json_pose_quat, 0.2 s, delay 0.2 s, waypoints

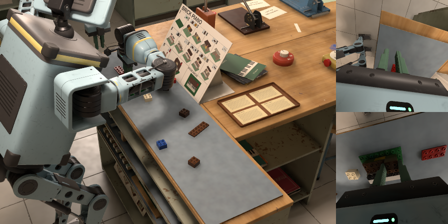R 431 84 861, 0 0 -100, 13 99 0, 30. L 429 333 895, 0 0 -100, 99 -13 0, 18. Base. Camera -414 -1357 1993, 46 62 -63, 80 -60 0
{"right": {"position": [0.431, 0.084, 0.861], "rotation": [0.001, 0.064, 0.998, -0.002], "gripper": 0.030}, "left": {"position": [0.429, 0.333, 0.895], "rotation": [0.001, -0.750, -0.661, 0.000], "gripper": 0.018}, "base": [0.000, 0.000, 0.000]}

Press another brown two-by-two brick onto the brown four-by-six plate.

{"right": {"position": [0.430, 0.084, 0.861], "rotation": [0.006, 0.064, 0.998, -0.002], "gripper": 0.038}, "left": {"rotation": [0.000, -0.751, -0.661, 0.001]}}
